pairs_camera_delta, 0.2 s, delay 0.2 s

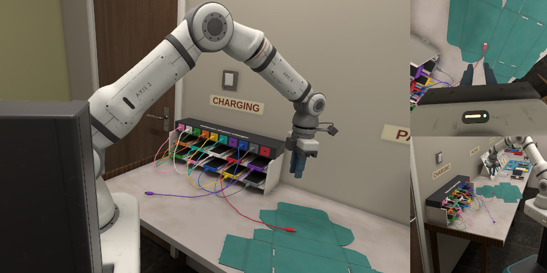R 291 114 773, -6 95 31, 12 32 -94, 24. Base. Camera 537, 7 -95 -31

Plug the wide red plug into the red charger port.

position x=+8 y=+115 z=+8 rotation rx=-0.9 ry=+11.1 rz=+4.2 | base forward=+0 left=+0 turn_left=+0.0
